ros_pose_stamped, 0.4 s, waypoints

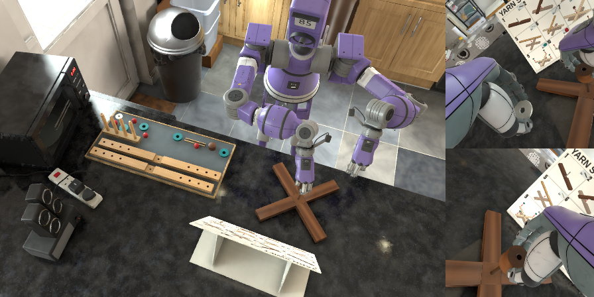R 579 70 138, 0 0 -100, 99 13 0, 33, tips 14 23 124, 24 71 125, 6 71 125, -10 43 55. L 538 220 242, 0 0 -100, -98 17 0, 27, tips 15 -24 124, 24 -66 125, 7 -66 125, -10 -42 57. Base. Camera 1288 -120 1345, -56 -9 -82, -18 98 1
right_pose: {position: {x: 0.5787, y: 0.0699, z: 0.1381}, orientation: {x: -0.659, y: -0.752, z: 0.001, w: 0.001}}
right_gripper: {position: 0.0330}
right_thumb: {thumb_x: 0.0142, thumb_y: 0.0227, thumb_z: 0.1239}
right_index: {index_x: 0.0239, index_y: 0.0708, index_z: 0.1249}
right_middle: {middle_x: 0.0062, middle_y: 0.0706, middle_z: 0.1249}
right_ring: {ring_x: -0.0101, ring_y: 0.0433, ring_z: 0.0554}
left_pose: {position: {x: 0.5382, y: 0.2196, z: 0.2423}, orientation: {x: 0.643, y: -0.766, z: 0.002, w: 0.001}}
left_gripper: {position: 0.0273}
left_thumb: {thumb_x: 0.0152, thumb_y: -0.0236, thumb_z: 0.1241}
left_index: {index_x: 0.0241, index_y: -0.0659, index_z: 0.1253}
left_middle: {middle_x: 0.0066, middle_y: -0.0659, middle_z: 0.1254}
left_ring: {ring_x: -0.0098, ring_y: -0.0420, ring_z: 0.0571}
base: {forward: 0.0000, left: 0.0000, turn_left: 0.000}

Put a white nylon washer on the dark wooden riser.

right_pose: {position: {x: 0.5793, y: 0.0723, z: 0.1321}, orientation: {x: -0.659, y: -0.752, z: -0.001, w: 0.000}}
right_gripper: {position: 0.0189}
right_thumb: {thumb_x: 0.0143, thumb_y: 0.0326, thumb_z: 0.1219}
right_index: {index_x: 0.0232, index_y: 0.0660, index_z: 0.1239}
right_middle: {middle_x: 0.0062, middle_y: 0.0648, middle_z: 0.1232}
right_ring: {ring_x: -0.0101, ring_y: 0.0424, ring_z: 0.0562}
left_pose: {position: {x: 0.5385, y: 0.2192, z: 0.2425}, orientation: {x: 0.643, y: -0.766, z: 0.001, w: 0.001}}
left_gripper: {position: 0.0128}
left_thumb: {thumb_x: 0.0154, thumb_y: -0.0315, thumb_z: 0.1225}
left_index: {index_x: 0.0230, index_y: -0.0614, index_z: 0.1243}
left_middle: {middle_x: 0.0065, middle_y: -0.0633, middle_z: 0.1241}
left_ring: {ring_x: -0.0097, ring_y: -0.0413, ring_z: 0.0580}
base: {forward: 0.0000, left: -0.0002, turn_left: 0.000}
